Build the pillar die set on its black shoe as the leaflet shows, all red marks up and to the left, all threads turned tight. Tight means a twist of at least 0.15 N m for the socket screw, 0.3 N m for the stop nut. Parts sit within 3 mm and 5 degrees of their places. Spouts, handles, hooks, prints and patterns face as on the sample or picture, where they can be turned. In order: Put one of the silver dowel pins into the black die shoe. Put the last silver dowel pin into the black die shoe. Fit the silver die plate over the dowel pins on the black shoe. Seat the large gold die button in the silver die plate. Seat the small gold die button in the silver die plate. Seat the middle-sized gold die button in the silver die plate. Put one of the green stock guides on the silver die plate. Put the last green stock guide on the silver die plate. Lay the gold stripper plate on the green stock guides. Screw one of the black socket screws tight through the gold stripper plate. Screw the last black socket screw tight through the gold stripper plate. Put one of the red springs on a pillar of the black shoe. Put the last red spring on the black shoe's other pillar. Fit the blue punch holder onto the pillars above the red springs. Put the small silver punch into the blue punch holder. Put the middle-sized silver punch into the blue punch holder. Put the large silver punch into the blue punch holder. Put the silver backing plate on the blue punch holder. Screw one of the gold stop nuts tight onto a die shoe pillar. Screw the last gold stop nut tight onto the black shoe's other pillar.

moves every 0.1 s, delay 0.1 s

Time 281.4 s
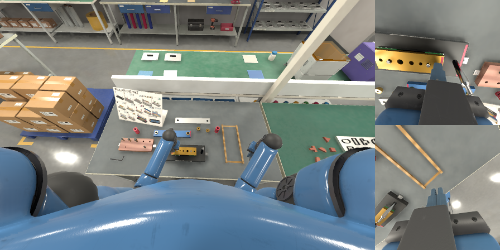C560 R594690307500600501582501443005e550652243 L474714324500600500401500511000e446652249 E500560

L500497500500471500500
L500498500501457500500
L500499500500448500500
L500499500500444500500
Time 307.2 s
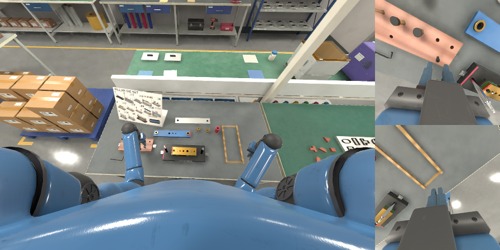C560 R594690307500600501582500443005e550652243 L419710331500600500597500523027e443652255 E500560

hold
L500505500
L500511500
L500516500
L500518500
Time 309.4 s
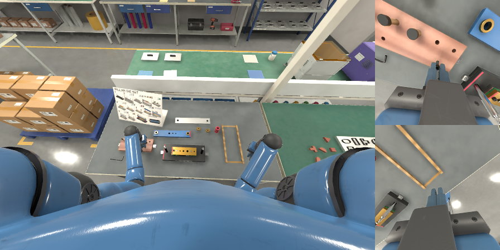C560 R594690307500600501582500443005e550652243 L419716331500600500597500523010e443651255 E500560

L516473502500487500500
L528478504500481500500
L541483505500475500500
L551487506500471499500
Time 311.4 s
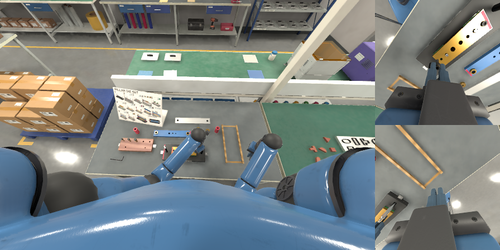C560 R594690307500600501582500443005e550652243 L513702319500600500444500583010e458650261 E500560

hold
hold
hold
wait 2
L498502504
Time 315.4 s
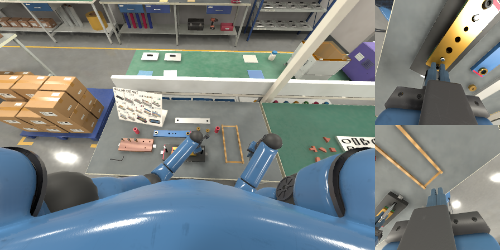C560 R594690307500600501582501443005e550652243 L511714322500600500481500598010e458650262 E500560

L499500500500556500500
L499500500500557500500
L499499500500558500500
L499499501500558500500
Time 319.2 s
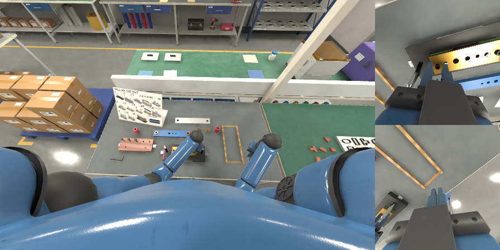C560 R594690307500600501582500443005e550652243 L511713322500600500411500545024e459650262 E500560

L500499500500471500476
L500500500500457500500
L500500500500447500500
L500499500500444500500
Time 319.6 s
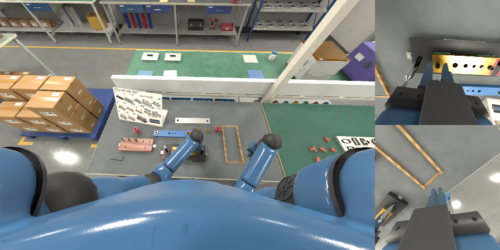C560 R594690307500600501582500443005e550652243 L511713322500600500400500506023e459650262 E500560

L500499500500443500500
L500500500500443500500
L500500500500442500500
L500500500500442500500
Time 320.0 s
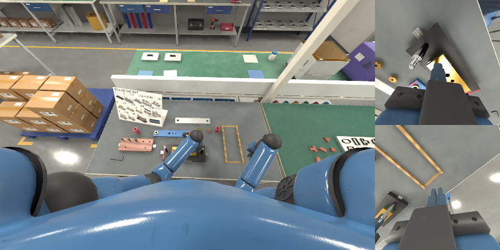C560 R594690307500600501582500443005e550652243 L511712322500600500439500421000e459650262 E500560

L500500500500442500500
L500500500500443500500
L500499500500443500500
L500499499500443500500
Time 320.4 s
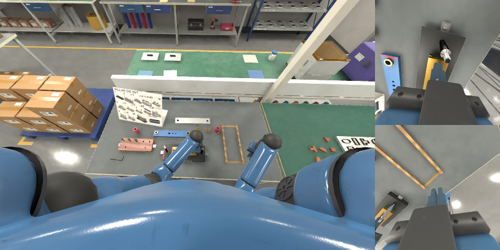C560 R594690307500600501582500443005e550652243 L511713322500600500512500401000e458650262 E500560

L500500499500443500500
L500500500500443500500
L500500500500442500500
L500500500500442500500
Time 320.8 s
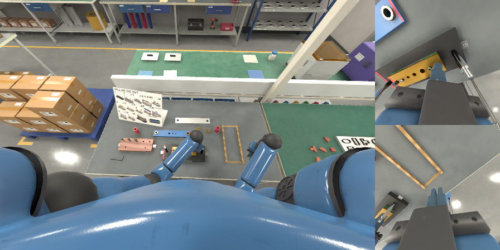C560 R594690307500600501582500443005e550652243 L511712322500600500584500445000e458650262 E500560

L500500500500443500500
L500499500500443500500
L500499500500442500500
L500500500500442500500
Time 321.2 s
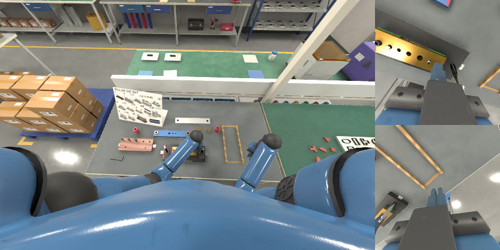C560 R594690307500600501582500443005e550652243 L511712322500600500592500540000e458650262 E500560

L500500500500443500500
L500500500500443500500
L500500500500443500500
L500500500500443500500
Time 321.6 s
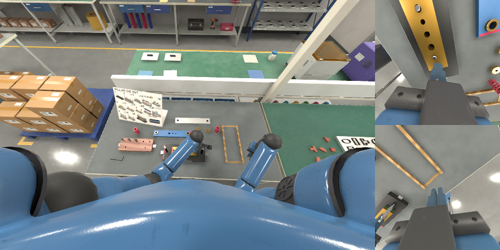C560 R594690307500600501582500443005e550652243 L511713322500600500538500592000e459650262 E500560

L500499500500444500500
L499499500500452500500
L500500500500464500500
L500503499500480500500
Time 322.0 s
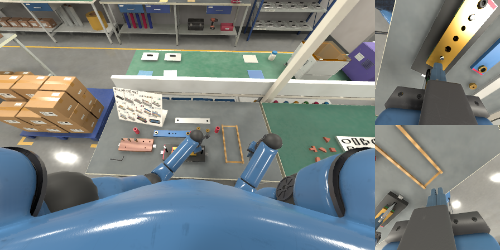C560 R594690307500600501582500443005e550652243 L511712322500600500459500591000e458650262 E500560

L500506499500493500500
L499506499
L499506500
hold
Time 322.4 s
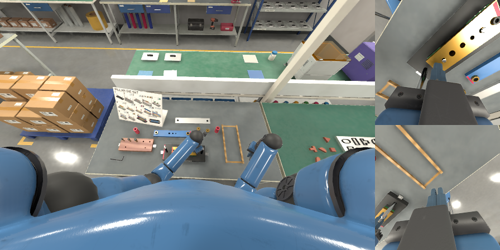C560 R594690307500600501582501443005e550652243 L511714323500600500442500582000e459650263 E500560

hold
hold
L499506499500515500500
L499506499500531500500
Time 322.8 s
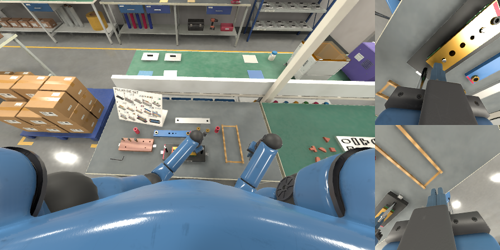C560 R594690307500600501582501443005e550652243 L511714323500600500445500583000e459650262 E500560

L499506500500545500500
L499506500500554501500
L499506500500557501500
L499506500499559500500
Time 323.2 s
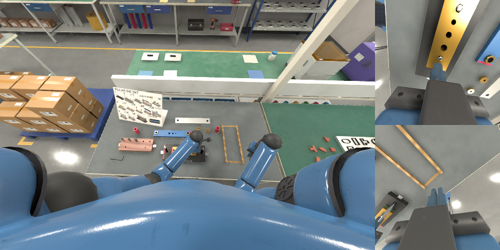C560 R594690307500600501582501443005e550652244 L511714323500600501512499599000e459650263 E500560

L499506500499559500500
L499506500500558500500
L499506500500558500500
L500506500500559500500
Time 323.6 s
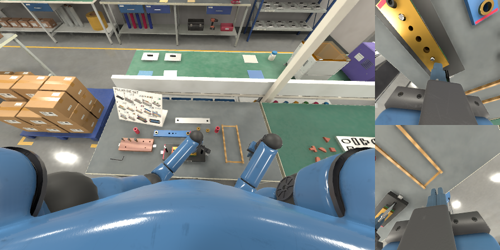C560 R594690307500600501582501443005e550652243 L511714322500600500577500563000e459650262 E500560

L500506501500559500500
L500506501499559500500
L500506501499558500500
L500506501500558500500
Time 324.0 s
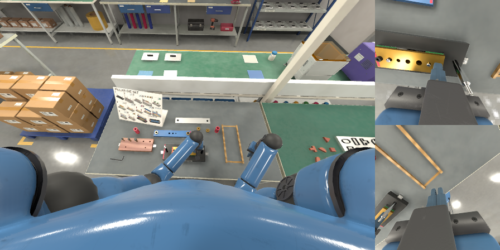C560 R595690307500600501582501443005e550652244 L511714323500600500595500470000e459650263 E500560

L500506501500559500500
L500506500500559500500
L500506500500558500500
L500506500500558500500
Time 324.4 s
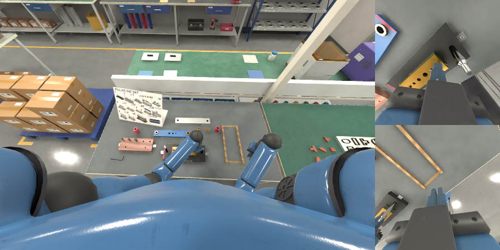C560 R595690307500600501582501443005e550652243 L511714322500600500538500408000e459650263 E500560

L500506500500559500500
L500506500500559500500
L500506500500559500500
L500506500499559500500
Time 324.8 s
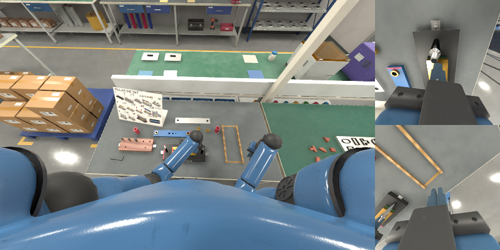C560 R595690307500600501582501443005e550652243 L511714323500600500463500407000e459650263 E500560

L500506500499558500500
L500506500500558500500
L500506500500559500500
L500506500500557500500
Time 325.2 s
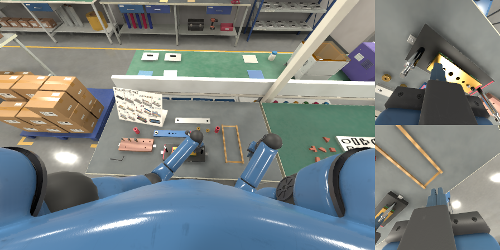C560 R594690307500600501582501443005e550652243 L511714323500600500405500469000e459650263 E500560

L500506500499549500500
L500506499499538500500
L500506499500521500500
L500506499500508500500
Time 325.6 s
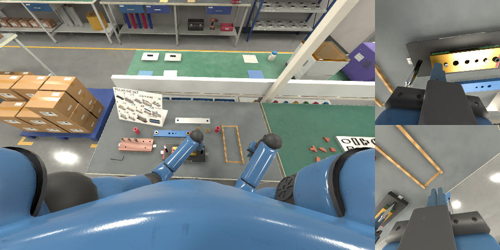C560 R595690307500600501582501443005e550652243 L511714323500600500408500540000e459650263 E500560

hold
hold
L500502500
L500498500499498500500
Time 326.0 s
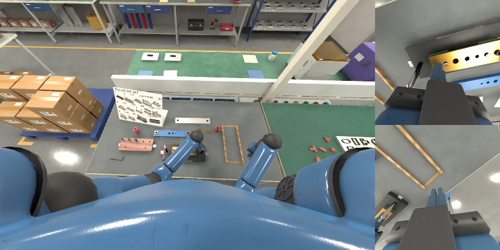C560 R595690307500600501582500443005e550652243 L511714323500600500411499545000e459650263 E500560

L500497500500486500500
L500497500500471500500
L500498499500457500500
L500499500500448500500
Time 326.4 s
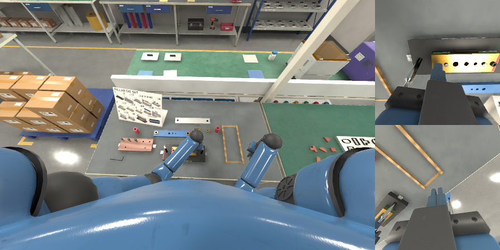C560 R594690307500600501582500443005e550652243 L511713322500600500400500506000e459650262 E500560

L500500500500444500500
L500500500501442500500
L500500500500442500500
L500500500500443500500
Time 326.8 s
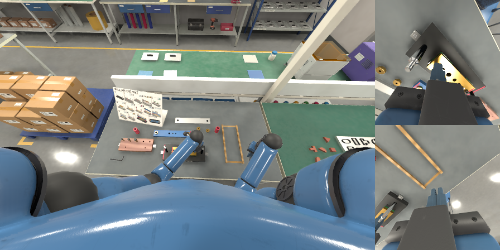C560 R594690307500600501582500443005e550652243 L511713322500600500424500435000e458650262 E500560

L500500500500443500500
L500500500500443500500
L500500500500443500500
L500500500500442500500
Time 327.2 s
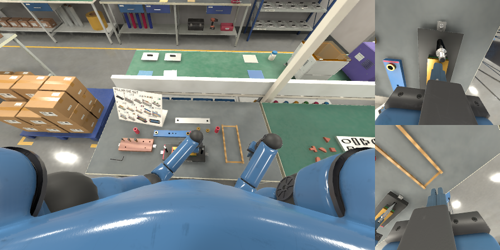C560 R594690307500600501582500443005e550652243 L511713322500600500511500401000e458650262 E500560

L500500500500442500500
L500500500500443500500
L500500500500443500500
L500500499500442500500
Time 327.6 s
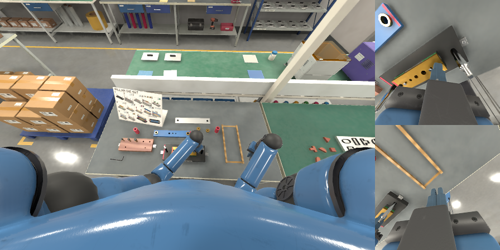C560 R594690307500600501582500443005e550652243 L511713322500600500584500446000e458650262 E500560

L500499499500443500500
L500499500500443500500
L500500500500442500500
L500500500500442500500
